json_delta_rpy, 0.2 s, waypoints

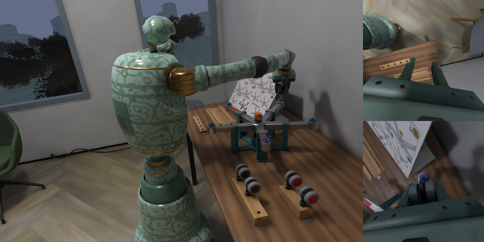R 698 -264 244, 24 24 -94, 71 -71 0, 47. L 444 436 302, 1 0 -100, 82 57 1, 42. Base. Camera -489 -1058 737, 49 77 -41, 81 -58 -13

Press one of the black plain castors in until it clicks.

{"right": {"position": {"x": 3.9, "y": 3.8, "z": -1.6}, "rotation": {"roll": 0.0, "pitch": -0.1, "yaw": 0.0}, "grip": 0.33}, "left": {"position": {"x": -0.2, "y": -0.1, "z": 0.1}, "rotation": {"roll": 0.0, "pitch": -0.1, "yaw": 0.0}}}
